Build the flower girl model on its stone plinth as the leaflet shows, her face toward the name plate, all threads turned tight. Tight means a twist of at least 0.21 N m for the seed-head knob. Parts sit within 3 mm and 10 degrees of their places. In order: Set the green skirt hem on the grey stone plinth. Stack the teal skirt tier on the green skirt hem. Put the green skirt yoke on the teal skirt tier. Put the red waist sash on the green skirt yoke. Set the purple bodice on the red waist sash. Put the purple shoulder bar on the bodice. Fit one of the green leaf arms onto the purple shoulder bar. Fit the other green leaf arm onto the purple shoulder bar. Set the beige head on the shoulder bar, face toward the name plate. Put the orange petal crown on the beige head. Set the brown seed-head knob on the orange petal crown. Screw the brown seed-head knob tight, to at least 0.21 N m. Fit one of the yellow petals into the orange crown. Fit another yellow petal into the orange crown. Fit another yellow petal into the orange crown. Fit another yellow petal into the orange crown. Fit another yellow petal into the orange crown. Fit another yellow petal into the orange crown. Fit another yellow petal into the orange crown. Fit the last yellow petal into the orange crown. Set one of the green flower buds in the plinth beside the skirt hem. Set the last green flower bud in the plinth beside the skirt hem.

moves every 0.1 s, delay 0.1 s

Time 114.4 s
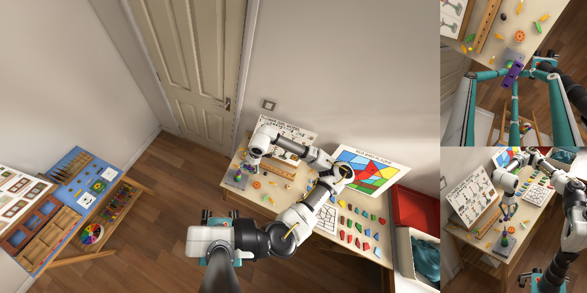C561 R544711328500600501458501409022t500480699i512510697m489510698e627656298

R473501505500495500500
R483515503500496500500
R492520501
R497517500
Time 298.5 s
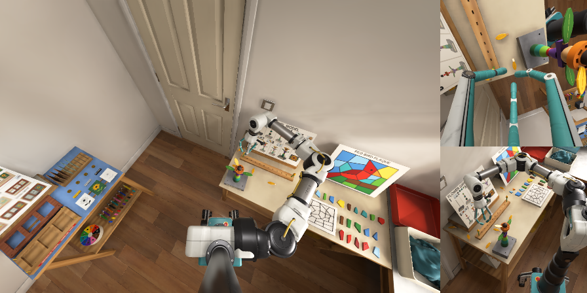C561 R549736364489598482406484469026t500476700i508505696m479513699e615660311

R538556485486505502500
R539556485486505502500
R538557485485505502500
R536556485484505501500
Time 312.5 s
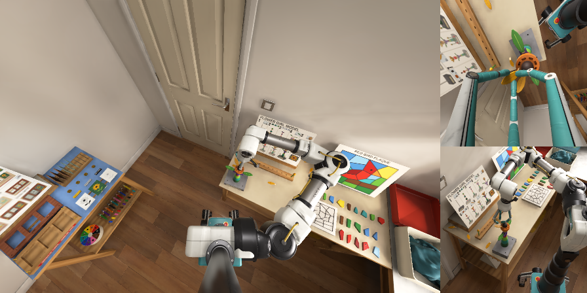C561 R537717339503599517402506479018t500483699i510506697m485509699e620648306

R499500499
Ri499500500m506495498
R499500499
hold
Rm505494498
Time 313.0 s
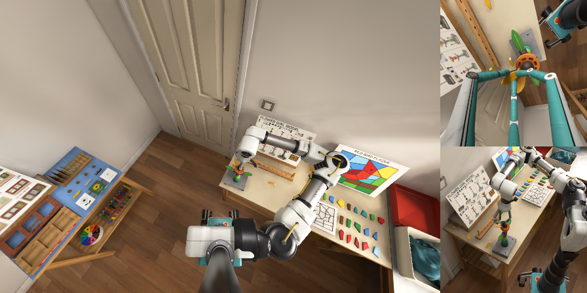C561 R537717339503599516402506479018t500483699i510506697m485510699e620648306

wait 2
R499497499
R499494499
R500491501
R500490503i501500500m504494498
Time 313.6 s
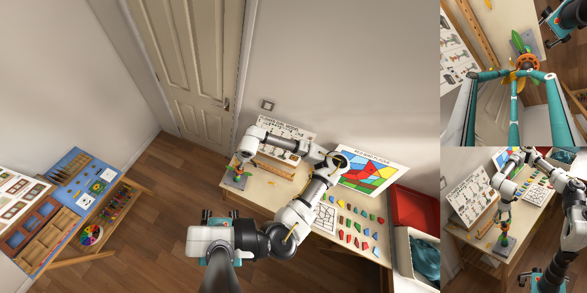C561 R537716339503599516402506479017t500483699i509506697m485510699e620648306

R500491504
R500493504
R500496503m505495498
R500497502
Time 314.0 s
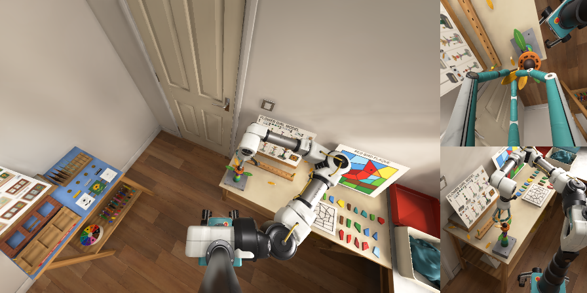C561 R538714341503599516402506479018t500483699i510506697m485510699e620647306

hold
hold
R499499499
hold
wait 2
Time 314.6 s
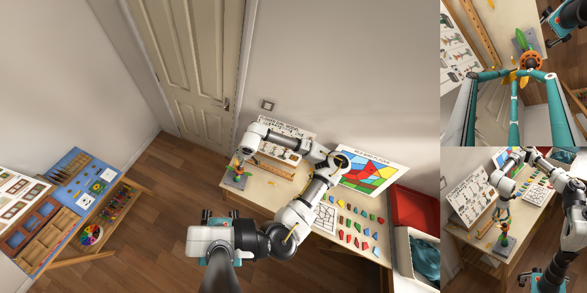C561 R538713341503599517402506479018t500483699i510506697m485510699e620647306

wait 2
R498499497499500500500
R497500495498501500500
R496501494497501500500
R496502494497501500500
R497502495
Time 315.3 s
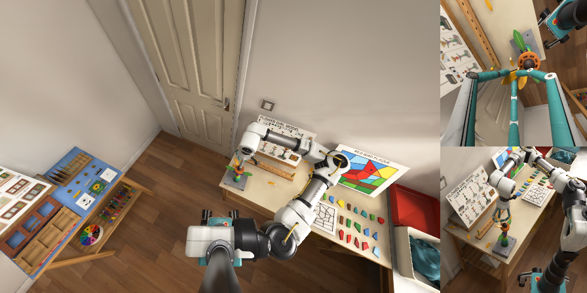C561 R537714340503599514402506480018t500483699i510506697m485510699e620647306

R498502496
R499502497m504494498
hold
R499502498
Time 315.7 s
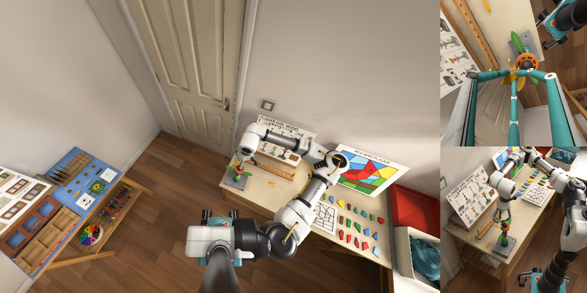C561 R537715339503599513402505480018t500483699i510506697m485510699e620648307

R498502499
R498503499
R499503499
hold
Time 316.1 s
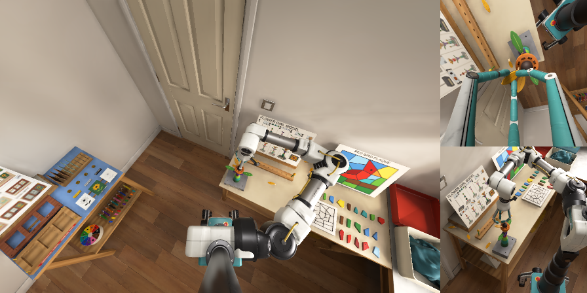C561 R537716339503599513402505480018t500483699i510506697m485510699e620648307

hold
hold
R499498499t500505499i500499501m505494498
R499496500t500506498i499499500m506493497
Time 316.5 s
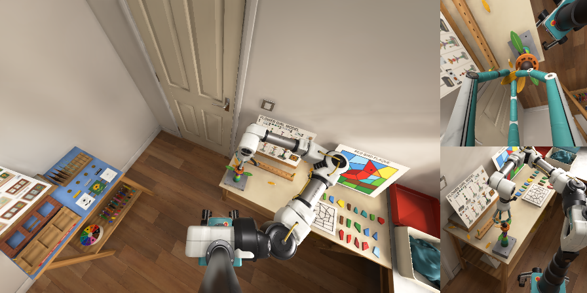C561 R537716339503599513402505480018t500483699i509506697m485509699e620648307

R499493501i498498500m507493497
R500491503t500505499i499500500m505495498
R500492504t500503499i501501500m504495498
R501494504t500504499
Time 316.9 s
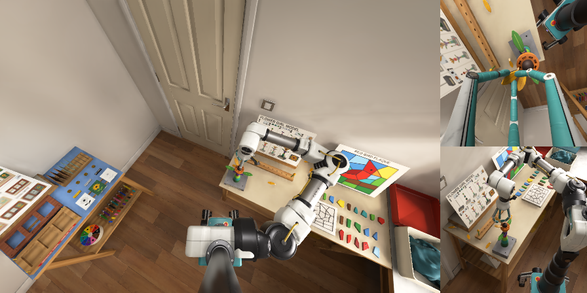C561 R537714340503599513402505480016t500484699i508505697m485510699e620648307

R500497503500501500500
R500498502
hold
hold
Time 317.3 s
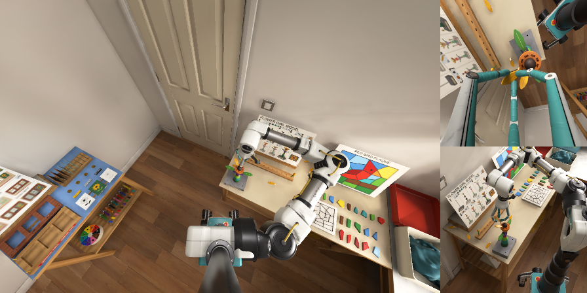C561 R538713341503599512402505481018t500483699i510506697m485510699e620647306

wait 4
R499493499e502496497
R501487498498500501500e503494495
R511483493493500502500e514497486
R524485487487500504500e522503477
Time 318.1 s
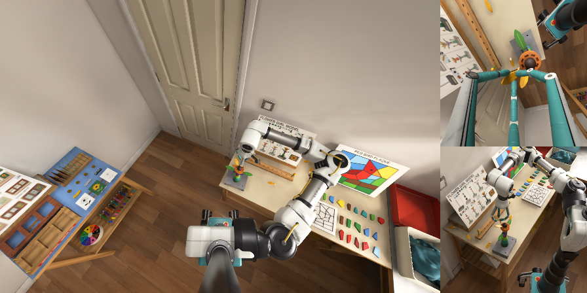C561 R538711341503599512402505481018t500483699i510506697m485510699e620646306

R535493481485500506500
R540504477485500506500
R540517477486500505500
R537525479487500504500
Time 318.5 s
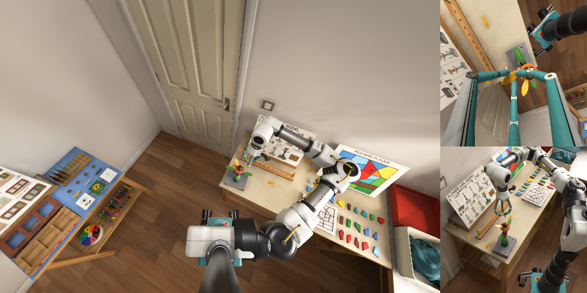C561 R549709335496600496402496481018t500483699i510506697m485510699e629648297

R532533481488500503500
R527538483489500503500
R523542486490500503500
R520545488490500503500
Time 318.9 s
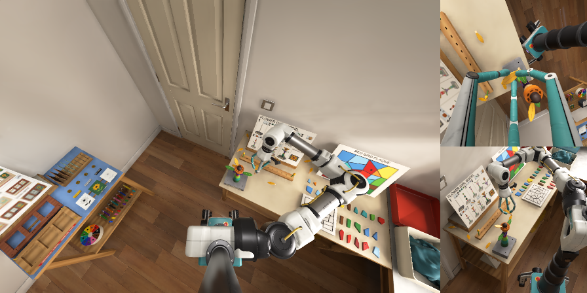C561 R560720327491598481402488482018t500483699i510506697m485510699e635655286

R517547490491500503500
R514549492491500503500
R511550493492500503500e502514495
R510550494492500502500
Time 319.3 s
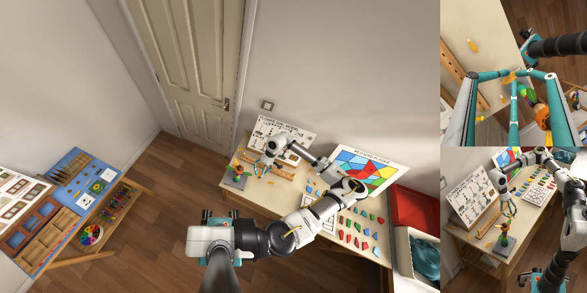C561 R567737323487594469403482484018t500483699i510506697m485510699e637662282

R508550495493500502500
R506551496493500502500
R505552497493500503500
R504552498493500503500
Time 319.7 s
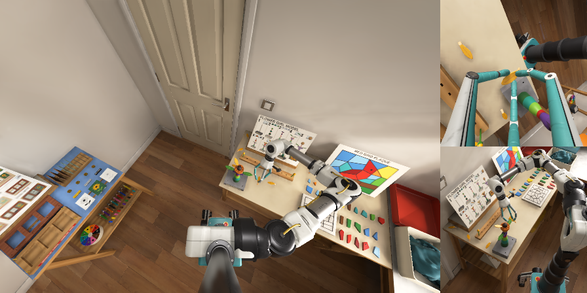C561 R570755320484590459404477486018t500483699i510506697m485510699e636667283

R503551498493500502500
R502550499494500502500
R501545499495500502500
R500538499496500501500
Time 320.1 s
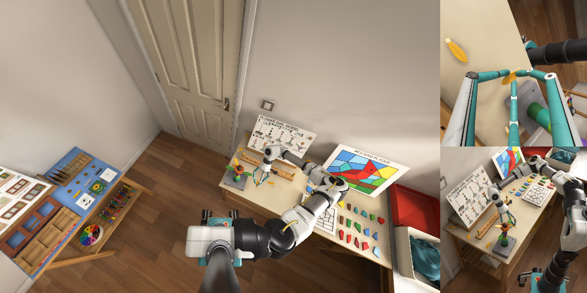C561 R571773319481585451405472488018t500483699i510506697m485510699e632676288

R500526499
R499516499499500500500
R499507499
hold
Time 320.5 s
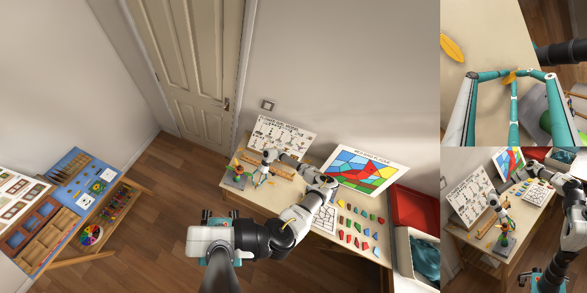C561 R572784319480582447405470490018t500483699i510506697m485510699e628682291

hold
R499499500
hold
Rt500503499m503496499
Rt500501500m501499500
Rt500499500m499500500
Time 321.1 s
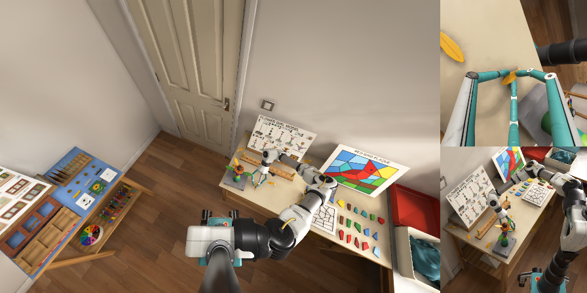C561 R572785319480582447405470490018t500483699i510506697m485510699e628683291

Ri501501500m499500500
Rt500498500i502501500m498501500
Rt500497500i503502500m498501500
Rt500494500i507504501m495502500
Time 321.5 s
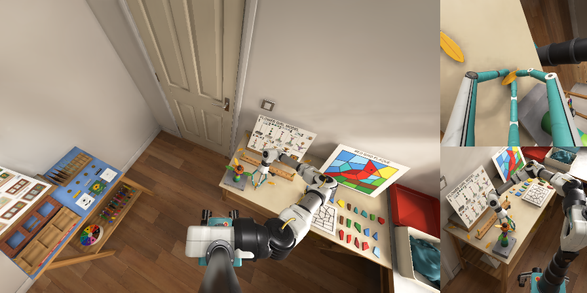C561 R572785319480582447405470490021t500482699i511507697m483511699e628683291

Ri508504501m497501500
Ri507504501m498501500
Rt500499500i504502501m499500500
hold
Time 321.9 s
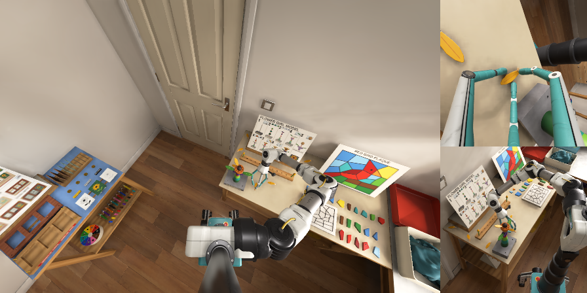C561 R572785319480582447405470490034t500476699i519511698m479512699e628683291

Ri501501501
R499497499
R499491499i501500500
R500484499e504491498
R503479501e505488498
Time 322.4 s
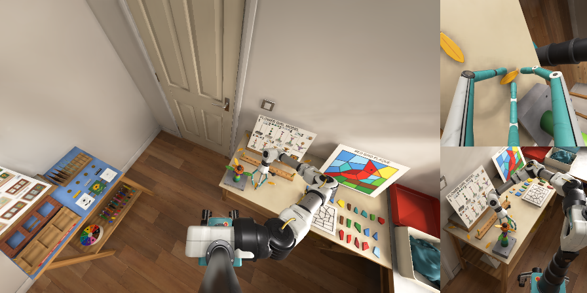C561 R571784319480582447405470490037t500475699i521512699m479512699e628682291

R508477503500500499500
R510480505
R510486505
R507493504
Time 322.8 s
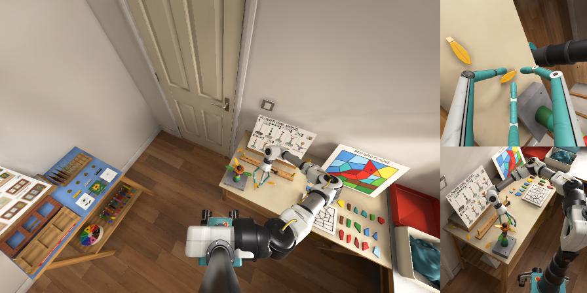C561 R574777321481583447405471490037t500475699i522512699m479512699e630678290

R504498501499501499500
R501500500
hold
hold
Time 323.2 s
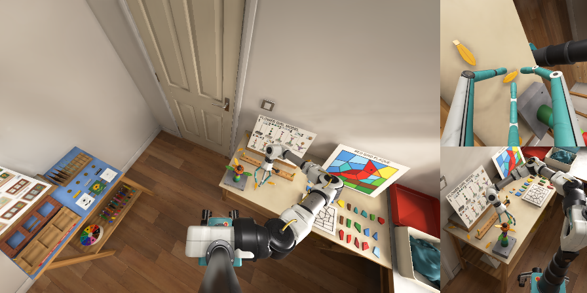C561 R576776322481582447405472491037t500475699i522512699m479512699e630677290

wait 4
R496503497
R492507496
R488513494500499500500
R486517494
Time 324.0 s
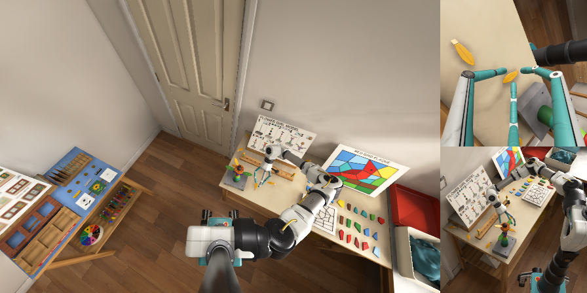C561 R575778321481582447405472491037t500475699i522512699m479512699e629678291

R489517495
R493516496
R497511497
R498507499
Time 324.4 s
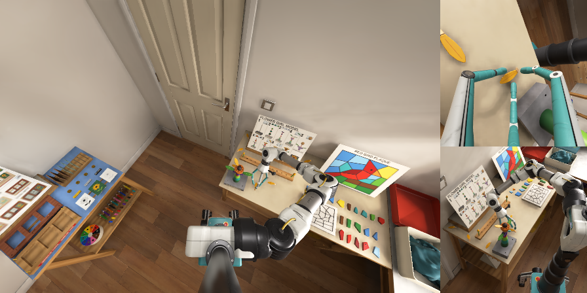C561 R572784320481582446405472490037t500475699i522512699m479512699e627682292

R499503500
hold
hold
Rt500502500i498499500m502499500
Rt500504500i496498500m504497500
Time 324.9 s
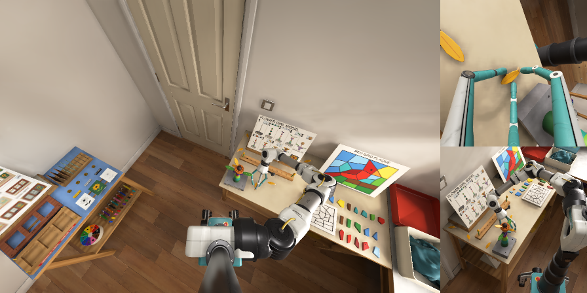C561 R571786320481582446405472490036t500476699i522512699m479513699e627682293

hold
Rt500504500i496498500m504498500
Rt500504500i496498500m504498500
Rt500504500i496498500
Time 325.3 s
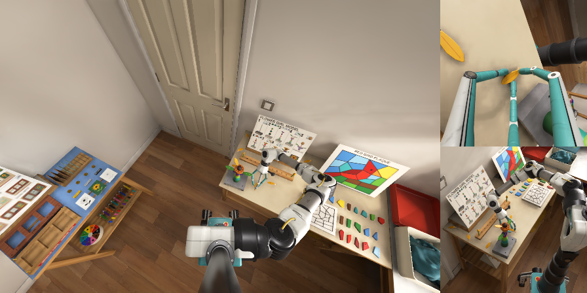C561 R571786320481582447405472490027t500480699i517510699m483510699e627683293

Rt500502499i497498499m504497498
Rt500505498i494496497m508494496
Rm508494497
Rt500507498i495497499
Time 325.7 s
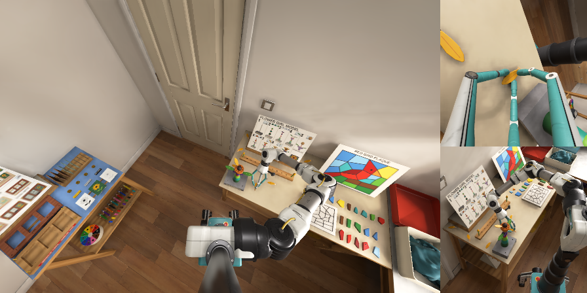C561 R571786320481582447405471490020t500482699i512507698m486510699e627683293

Rm505493499
Rm504492498
hold
hold
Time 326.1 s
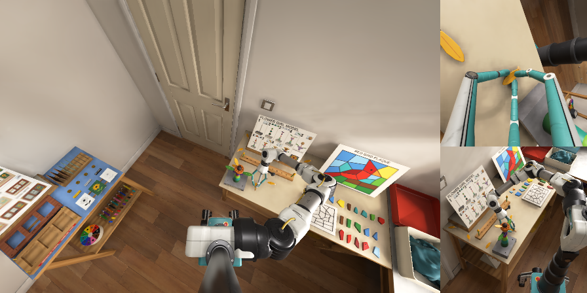C561 R571786320481582447405471490015t500483698i507504697m487510699e627683293

R499493499
R499486499m505491497
R499481499
R499481499
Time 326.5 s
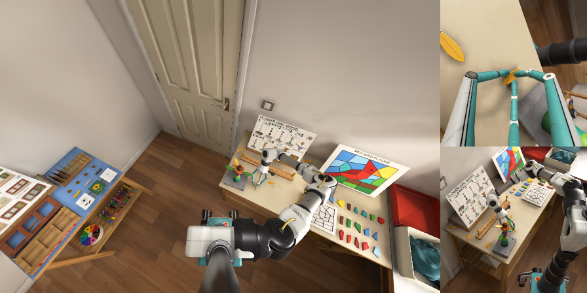C561 R572784320481582447405472490015t500483699i507504697m486510699e627682292

R499487499
hold
hold
hold
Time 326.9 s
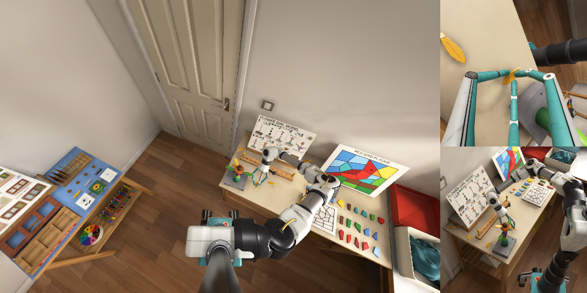C561 R571780320481582447405472490015t500483699i507504697m486509699e629680291

R499486499502500499500
R498471499504500498500
R497448499507501497500
R495432499510501496500
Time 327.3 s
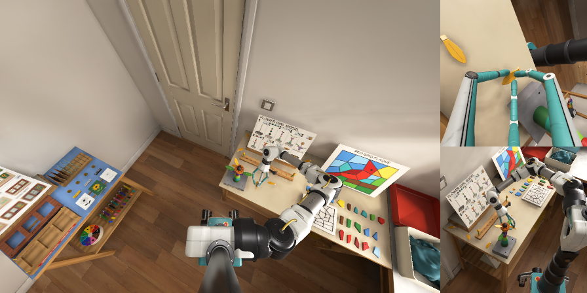C561 R571776319482584448404473489015t500483699i507504697m486509699e630678290

R492422500511501496500
R489419502512501495500e513465485
R485419504512501495500
R481421507513501495500
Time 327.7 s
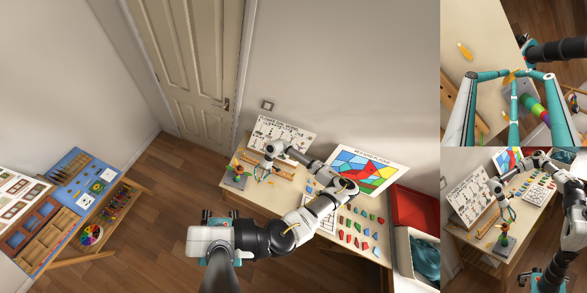C561 R569751321486591461403479487015t500483699i507504697m486509699e636666284

R475424510513502495500t500505499m505490498
R469427513514502494500
R460434519515502494500
R452444523517502493500
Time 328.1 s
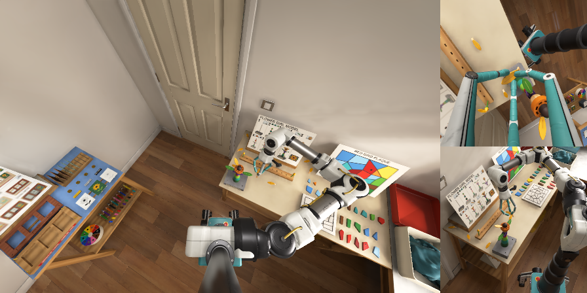C561 R562724326491597478402488487016t500482699i507504697m485508700e635656286

R445462527518502493500e469472542
R443479528519502493500e464476543
R453495522518502494500
R468505514515501496500
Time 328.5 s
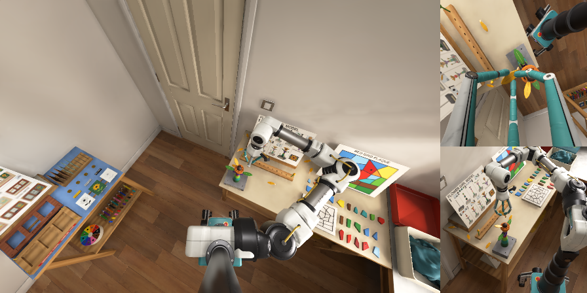C561 R545709337500600499401500488016t500482699i507504697m485508700e624646301

R484510506510501498500
R494511501505500499500
hold
R499503499501500500500m507492497
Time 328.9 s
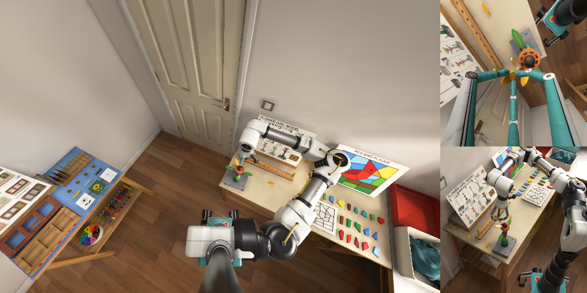C561 R538712342504599513401506489016t500482699i507504697m485508700e619645307

hold
hold
hold
hold
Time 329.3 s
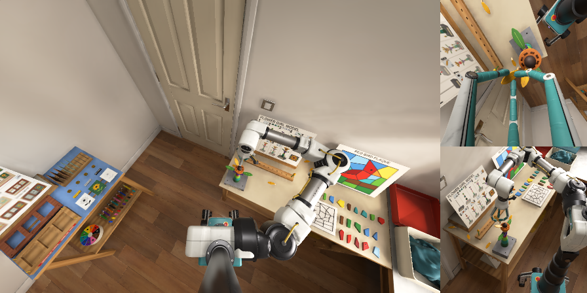C561 R538713342504599514401506490016t500482699i507504697m485508700e619645307

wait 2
R498500496500497500500
R498501494500494500500
R498502493500492500500
R498502493500492501500
